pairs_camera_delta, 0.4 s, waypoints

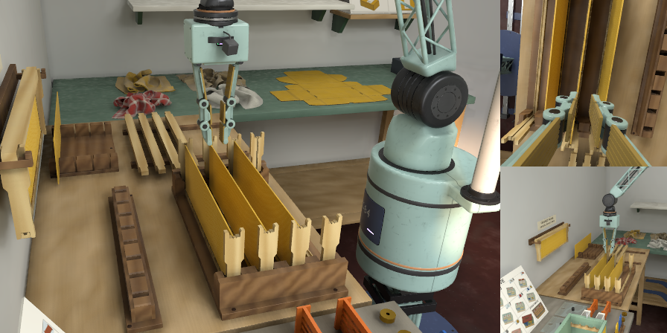R -76 -76 1110, -3 91 41, -95 10 -29, 22. Base. Camera 621, 4 -90 -42

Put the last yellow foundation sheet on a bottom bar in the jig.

position x=-129 y=-44 z=+76 rotation rx=+0.8 ry=-0.7 rz=+1.5 | base forward=+0 left=+0 turn_left=+0.0
